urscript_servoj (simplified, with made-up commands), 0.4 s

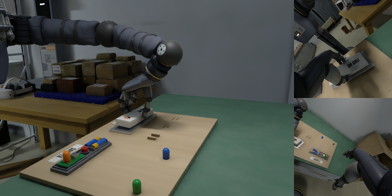R joints 113 32 -79 120 -99 99 -94, 446 -63 297, 0 0 -100, 100 0 0, 96, tips 15 -12 123, 21 106 124, 4 106 125, -13 107 122, -28 104 102. L joints 86 31 -99 50 116 -115 -152, 539 288 50, -7 -5 -100, 99 13 -8, 42, tips 15 -18 124, 24 -75 125, 7 -75 125, -10 -43 56, -22 -42 51. Torso joints 669. Camera 999 -323 286, -55 80 -24, 83 56 -3
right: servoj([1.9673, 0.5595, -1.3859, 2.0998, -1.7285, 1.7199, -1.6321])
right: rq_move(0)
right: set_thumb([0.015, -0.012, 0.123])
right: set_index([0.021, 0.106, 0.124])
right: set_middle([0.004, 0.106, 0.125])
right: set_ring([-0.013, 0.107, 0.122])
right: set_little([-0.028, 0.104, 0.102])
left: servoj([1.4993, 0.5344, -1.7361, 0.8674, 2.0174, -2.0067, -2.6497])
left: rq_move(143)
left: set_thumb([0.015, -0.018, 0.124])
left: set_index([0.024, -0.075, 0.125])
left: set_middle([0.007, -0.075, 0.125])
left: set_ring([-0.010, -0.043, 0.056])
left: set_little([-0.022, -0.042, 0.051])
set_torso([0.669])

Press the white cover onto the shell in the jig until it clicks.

left: servoj([1.4981, 0.5369, -1.7340, 0.8806, 2.0179, -2.0003, -2.6389])
left: rq_move(182)
left: set_thumb([0.018, -0.047, 0.117])
left: set_index([0.023, -0.060, 0.122])
left: set_middle([0.006, -0.060, 0.121])
left: set_ring([-0.010, -0.043, 0.055])
